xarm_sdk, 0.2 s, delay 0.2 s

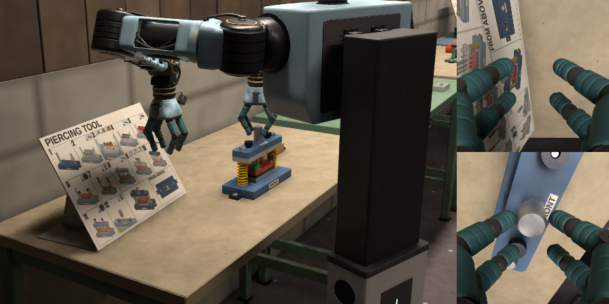R 477 -160 182, 0 0 -100, -76 -65 0, 28, tips 19 -22 131, 19 22 131, -19 22 131, -19 -22 131. L 486 154 189, 0 0 -100, -94 -34 0, 34, tips 18 25 131, 19 -25 131, -19 -25 131, -19 25 131. Base. Camera -849 992 665, 75 -59 -30, -62 -78 -1
right.set_servo_cartesian([477.5, -160.4, 181.8, -179.9, -0.2, -49.4])
right.set_gripper_position(217)
right.move_thumb(18.9, -22.3, 130.5)
right.move_index(18.6, 22.4, 130.7)
right.move_middle(-18.6, 22.0, 130.6)
right.move_ring(-18.6, -22.0, 131.1)
left.set_servo_cartesian([486.5, 153.6, 189.3, 179.8, 0.2, -70.3])
left.set_gripper_position(261)
left.move_thumb(18.4, 25.4, 131.3)
left.move_index(18.6, -25.1, 131.5)
left.move_middle(-18.6, -24.7, 131.3)
left.move_ring(-18.6, 24.8, 130.8)
base.move(0.0, 0.0, 0.0)

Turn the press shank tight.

right.set_servo_cartesian([471.7, -176.8, 181.4, -179.8, -0.3, 11.3])
right.set_gripper_position(218)
right.move_index(18.6, 22.5, 130.7)
right.move_middle(-18.6, 22.3, 130.7)
right.move_ring(-18.6, -21.8, 130.6)
left.set_servo_cartesian([486.5, 153.6, 189.3, 179.9, 0.2, -70.3])
left.move_thumb(18.4, 25.5, 131.3)
left.move_index(18.6, -24.5, 131.0)
left.move_middle(-18.6, -24.1, 130.7)
left.move_ring(-18.6, 24.2, 131.0)
base.move(0.1, -0.1, 0.0)
